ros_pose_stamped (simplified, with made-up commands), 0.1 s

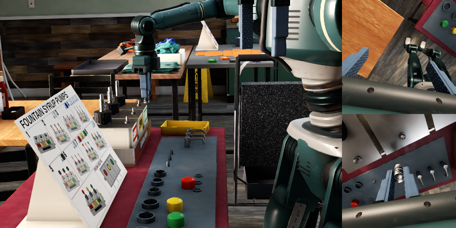R 335 -477 187, 0 0 -100, -55 -84 0, 18. L 321 340 409, 0 0 -100, 0 -100 0, 110. Base. Camera 679 1116 499, -25 -94 -23, -96 26 -3
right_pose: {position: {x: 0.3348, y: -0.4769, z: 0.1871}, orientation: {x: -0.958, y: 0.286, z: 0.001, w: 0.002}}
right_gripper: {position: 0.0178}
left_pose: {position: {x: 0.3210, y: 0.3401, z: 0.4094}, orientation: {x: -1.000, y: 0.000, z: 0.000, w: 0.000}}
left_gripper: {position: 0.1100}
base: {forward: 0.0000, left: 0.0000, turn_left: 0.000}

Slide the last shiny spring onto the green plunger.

right_pose: {position: {x: 0.3487, y: -0.5212, z: 0.2111}, orientation: {x: -0.967, y: 0.256, z: 0.001, w: 0.002}}
right_gripper: {position: 0.0000}
left_pose: {position: {x: 0.3211, y: 0.3404, z: 0.4096}, orientation: {x: -1.000, y: 0.000, z: 0.000, w: 0.000}}
base: {forward: -0.0002, left: -0.0001, turn_left: 0.000}
